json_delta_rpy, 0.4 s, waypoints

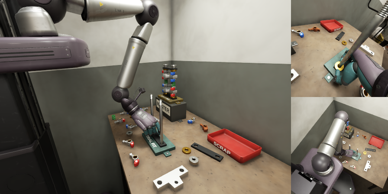R 374 -19 22, 28 13 -95, 42 -91 0, 17, tips 18 24 107, 17 67 108, 6 45 63, -10 43 56, -22 41 51. Base. Camera 165 -512 372, 33 89 -30, 93 -36 -6

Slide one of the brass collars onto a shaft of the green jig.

{"arm": {"position": {"x": -0.4, "y": 0.8, "z": -1.4}, "rotation": {"roll": -0.1, "pitch": 0.0, "yaw": -0.1}, "grip": 0.17, "thumb": {"thumb_x": 0.1, "thumb_y": -1.0, "thumb_z": 0.1}, "index": {"index_x": 0.0, "index_y": 1.0, "index_z": 0.0}, "middle": {"middle_x": 0.0, "middle_y": 0.0, "middle_z": 0.6}, "ring": {"ring_x": -0.1, "ring_y": 0.1, "ring_z": 0.2}, "little": {"little_x": 0.3, "little_y": 0.0, "little_z": 0.0}}}
